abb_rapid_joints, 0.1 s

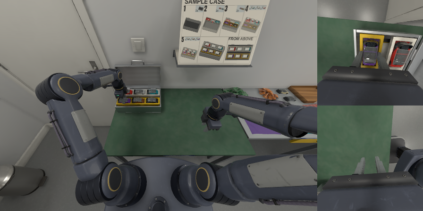R joints 8 2 6 126 -26 54 -77, 319 -262 157, 0 0 -100, -100 0 0, 30. L joints 9 45 10 74 -30 64 -78, 572 261 102, 0 0 -100, 100 0 0, 42. Torso joints 499. Base. Head 0 52. Camera 48 0 706, 61 0 -79, 0 -100 0
T_ROB_R: MoveAbsJ [8.4,2.3,6.0,126.1,-25.6,53.6,-76.7], vmax, fine, tool0;
T_ROB_R: g_MoveTo 30.1;
T_ROB_L: MoveAbsJ [9.1,44.8,9.7,74.1,-30.1,64.0,-78.1], vmax, fine, tool0;
T_ROB_L: g_MoveTo 42.0;
Set_torso [498.9];
Set_base [0.0,0.0,0.0];
Set_head [0.1,52.1];

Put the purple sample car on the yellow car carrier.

T_ROB_L: MoveAbsJ [9.1,44.8,9.7,74.0,-30.1,64.1,-78.1], vmax, fine, tool0;
T_ROB_L: g_MoveTo 54.0;
Set_base [0.0,0.1,0.0];
